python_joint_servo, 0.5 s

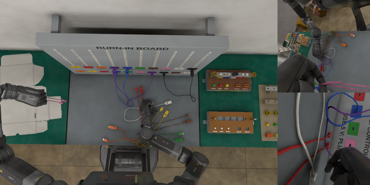R joints 12 32 -64 111 -37 -72 17, 396 -160 24, 52 -62 -58, 77 64 0, 17, tips 17 25 106, 17 69 108, 7 44 74, -10 41 66, -21 39 60. L joints 52 65 -28 86 115 -106 -102, 407 377 318, 29 -17 -94, 50 87 0, 0, tips 16 -42 107, 19 -51 108, 7 -45 63, -10 -43 56, -22 -42 51. Torso joints 383. Base. Camera 308 -67 1275, 13 -1 -99, 1 -100 1
right.servo_j([0.213, 0.558, -1.108, 1.931, -0.647, -1.252, 0.302])
right.gripper.move(0.017)
right.move_thumb(0.017, 0.025, 0.106)
right.move_index(0.017, 0.069, 0.108)
right.move_middle(0.007, 0.044, 0.074)
right.move_ring(-0.010, 0.041, 0.066)
right.move_little(-0.021, 0.039, 0.060)
left.servo_j([0.909, 1.133, -0.488, 1.508, 2.004, -1.857, -1.777])
left.gripper.move(0.000)
left.move_thumb(0.016, -0.042, 0.107)
left.move_index(0.019, -0.051, 0.108)
left.move_middle(0.007, -0.045, 0.063)
left.move_ring(-0.010, -0.043, 0.056)
left.move_little(-0.022, -0.042, 0.051)
torso.move(0.383)
base.move(0.000, 0.000, 0.000)

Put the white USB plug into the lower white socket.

right.servo_j([0.219, 0.603, -1.134, 1.910, -0.634, -1.131, 0.305])
right.gripper.move(0.011)
right.move_thumb(0.017, 0.030, 0.105)
right.move_index(0.017, 0.064, 0.106)
right.move_little(-0.021, 0.039, 0.059)
left.move_thumb(0.020, -0.061, 0.094)
left.move_index(0.023, -0.033, 0.094)
left.move_little(-0.021, -0.041, 0.052)
base.move(0.000, 0.000, 0.001)
